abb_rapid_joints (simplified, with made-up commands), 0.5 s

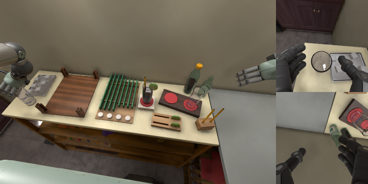R joints 110 69 -110 91 -64 4 9, 623 -445 272, 40 11 -91, -26 96 0, 78, tips 0 -48 145, 23 47 147, 0 47 147, -23 47 147. L joints 93 65 -119 68 -70 -37 -83, 503 756 169, 0 75 -67, 100 0 1, 77, tips 0 48 145, 23 -46 147, 0 -46 147, -23 -46 147. Torso joints 863. Base. Head 8 52. Camera 130 11 722, 61 9 -79, 14 -99 0
T_ROB_R: MoveAbsJ [109.5,68.5,-109.5,91.3,-64.1,3.5,8.6], v10, fine, tool0;
T_ROB_R: g_MoveTo 77.6;
T_ROB_R: Set_thumb [0.0,-48.3,144.8];
T_ROB_R: Set_index [23.0,46.6,146.9];
T_ROB_R: Set_middle [0.0,47.0,146.8];
T_ROB_R: Set_ring [-23.0,46.6,146.5];
T_ROB_L: MoveAbsJ [92.8,64.6,-119.3,67.9,-70.1,-37.1,-83.0], v10, fine, tool0;
T_ROB_L: g_MoveTo 77.1;
T_ROB_L: Set_thumb [0.0,48.3,145.3];
T_ROB_L: Set_index [23.0,-46.5,146.7];
T_ROB_L: Set_middle [0.0,-46.5,146.7];
T_ROB_L: Set_ring [-23.0,-46.5,146.7];
Set_torso [862.7];
Set_base [0.0,0.0,0.0];
Set_head [8.0,52.0];

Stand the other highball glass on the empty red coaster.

T_ROB_R: g_MoveTo 77.9;
T_ROB_R: Set_thumb [0.0,-47.9,144.7];
T_ROB_R: Set_index [23.0,46.5,147.0];
T_ROB_R: Set_middle [0.0,47.5,146.3];
T_ROB_R: Set_ring [-23.0,46.4,146.4];
T_ROB_L: MoveAbsJ [87.0,62.0,-119.6,64.0,-64.7,-35.3,-82.8], v100, fine, tool0;
T_ROB_L: g_MoveTo 78.0;
T_ROB_L: Set_thumb [0.0,49.2,145.2];
T_ROB_L: Set_index [23.0,-47.4,146.9];
T_ROB_L: Set_middle [0.0,-47.4,146.9];
T_ROB_L: Set_ring [-23.0,-47.4,146.9];
Set_base [0.1,0.1,0.0];
Set_head [8.2,52.0];
